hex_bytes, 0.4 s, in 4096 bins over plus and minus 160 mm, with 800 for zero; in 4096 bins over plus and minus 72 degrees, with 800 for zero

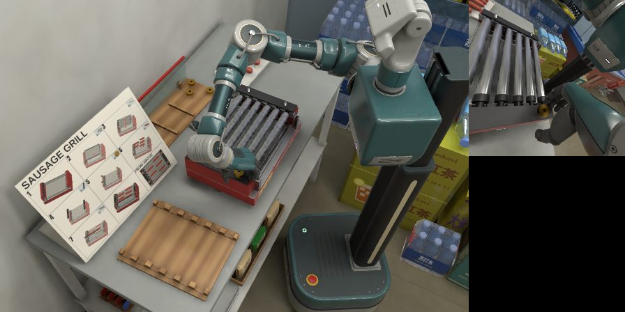R 20 1068 761, 0 100 0, 88 0 48, 50, tips 12 8 124, 21 73 125, 4 73 125, -13 73 122, -27 75 110. Base. Camera 1196, 1 79 61, 100 -1 0

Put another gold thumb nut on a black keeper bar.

80C80E7FB8008008009D384D8AA8018008008008007F28018008008008008008007FF7F87FB
